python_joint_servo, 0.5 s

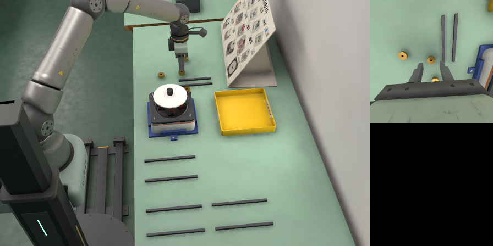R joints 32 51 -25 77 23 57 28, 468 -456 857, 0 0 -100, -100 -1 0, 42. Torso joints 482. Base. Camera -815 -398 1912, 67 -3 -74, -8 -100 -3
arm.servo_j([0.557, 0.887, -0.436, 1.342, 0.400, 0.996, 0.495])
arm.gripper.move(0.042)
torso.move(0.482)
base.move(0.000, 0.000, 0.000)

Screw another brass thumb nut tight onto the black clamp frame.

arm.servo_j([0.562, 0.910, -0.428, 1.347, 0.409, 0.968, 0.492])
